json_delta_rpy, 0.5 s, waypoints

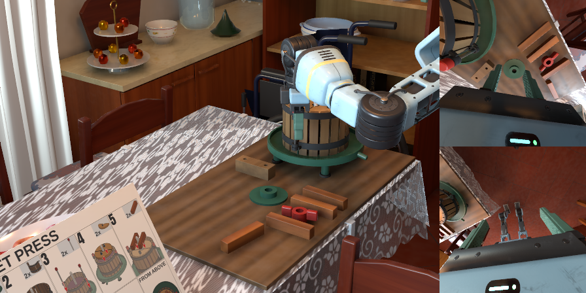R 419 -100 418, 0 0 -100, 0 -100 0, 110. L 329 536 190, 0 -1 -100, -77 64 0, 46. Base. Camera -862 1655 906, 73 -54 -42, -60 -80 -3

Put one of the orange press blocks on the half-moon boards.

{"right": {"position": {"x": 0.1, "y": 0.0, "z": 0.1}}, "left": {"position": {"x": -71.2, "y": 173.9, "z": -78.7}, "rotation": {"roll": 0.9, "pitch": 0.2, "yaw": 32.7}}}
